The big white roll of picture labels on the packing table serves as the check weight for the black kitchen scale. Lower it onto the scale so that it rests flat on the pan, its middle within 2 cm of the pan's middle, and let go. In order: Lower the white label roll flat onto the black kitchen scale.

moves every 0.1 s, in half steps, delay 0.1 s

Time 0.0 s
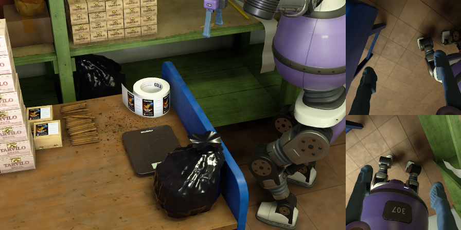C534 R566684751500600500546500589100e603647820 L540698674500600500546500589100e569638599

hold
L492502497500496500500
L481504490500490500500
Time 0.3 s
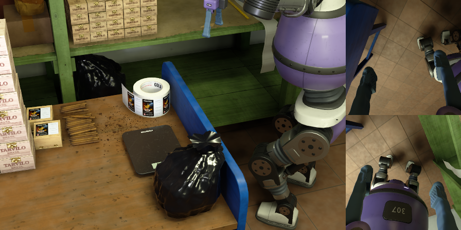C534 R566684751500600500546500589100e603647820 L540699674500600500545500589100e569638599

L465508483498482500500
L450512475496474500497
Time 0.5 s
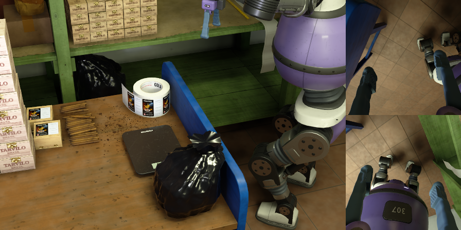C534 R566684751500600500546500589100e603647820 L536699672500600500539500592100e568638599

L441516468496468500500
L435516466496466500492
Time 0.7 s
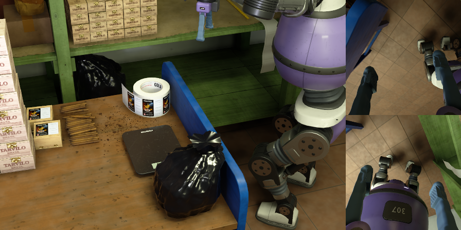C534 R566684751500600500546500589100e603647820 L528702668501600498525502597093e568638600

L433516466496464500500
L433516468496464500492
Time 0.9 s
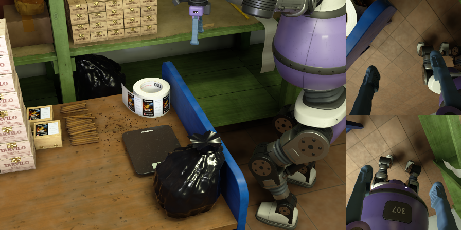C534 R566684751500600500546500589100e603647820 L521703664502600497511503599085e567637601

L433516468496464502500
L433516466496464502492
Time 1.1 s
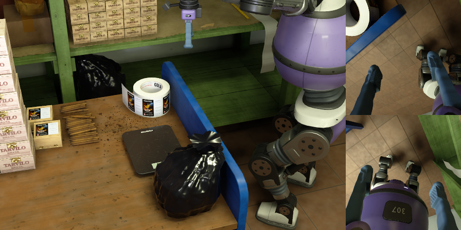C534 R566684751500600500546500589100e603647820 L515705661502600496501504600081e565636603

L433516466496466500500
L433516468496466500492
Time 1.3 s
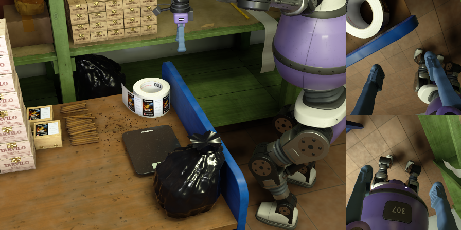C534 R566684751500600500546500589100e603647820 L508707657504600495487506599073e562635606

L433516468496464502500
L435516466496464502497
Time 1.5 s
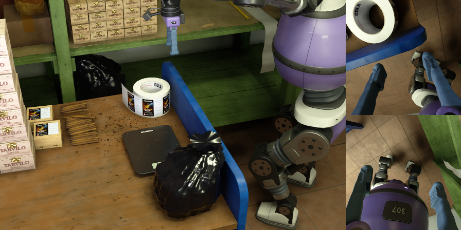C534 R566684751500600500546500589100e603647820 L498709653505600493470508595063e559634609

L435518466496464502500
L435524468498466502500
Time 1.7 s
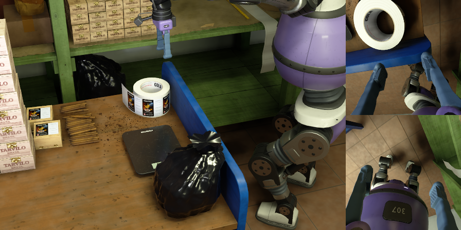C534 R566684751500600500546500589100e603647820 L491711649506600493458509590062e556633613

L439532470498466500500
L443540471496464500500
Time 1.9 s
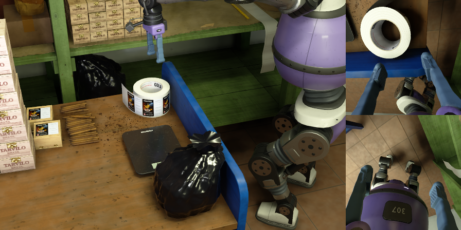C534 R566684751500600500546500589100e603647820 L486714646507600493449510586062e551635617

L452548475496466502500
L463556483496468502500
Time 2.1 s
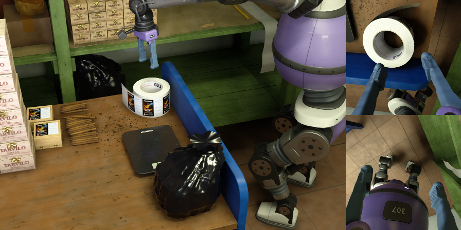C534 R566684751500600500546500589100e603647820 L481719643508599492438511578062e547637622

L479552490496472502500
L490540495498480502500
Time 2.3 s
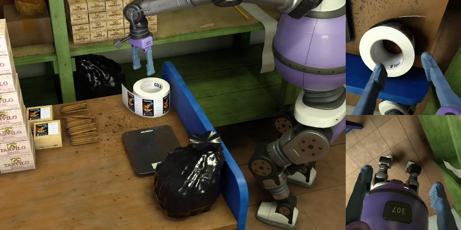C534 R566684751500600500546500589100e603647820 L478725642509599492430512570062e544640625

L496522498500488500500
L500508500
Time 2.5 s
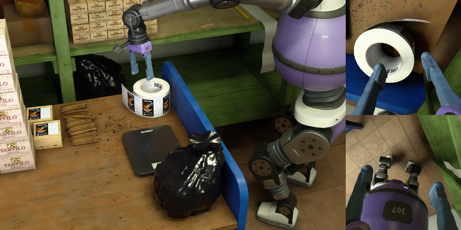C534 R566684751500600500546500589100e603647820 L478728642509599492426512567062e543642626

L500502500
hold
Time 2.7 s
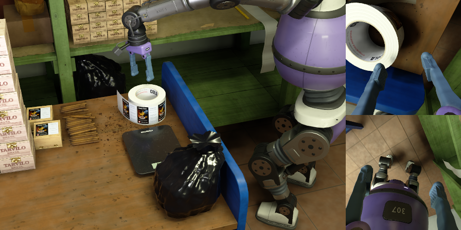C534 R566684751500600500546500589100e603647820 L478728642509599492426512566062e543642626

hold
L499498492500506500500
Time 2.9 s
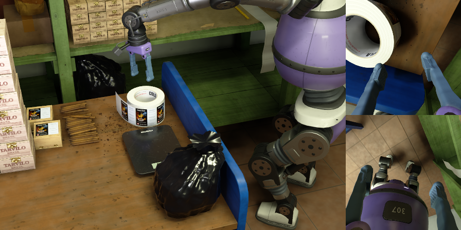C534 R566684751500600500546500589100e603647820 L478728642509599492426512566062e543642626

L496496478500514500500
L493496465500524500500
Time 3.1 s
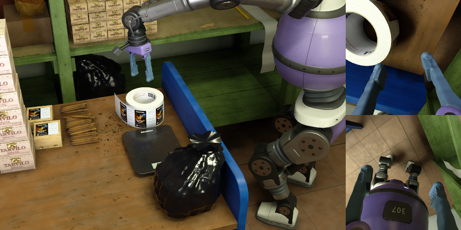C534 R566684751500600500546500589100e603647820 L477728638509599491431512572062e544642625

L492500459500532500500
L491516463500534500500
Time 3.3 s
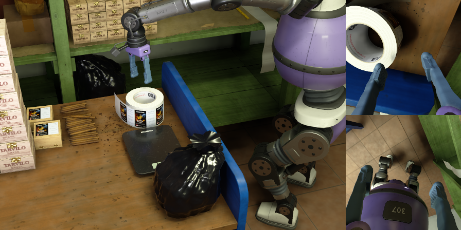C534 R566684751500600500546500589100e603647820 L476728635508599491438512578062e544643623

L493536471500534502500
L496554484500526500500
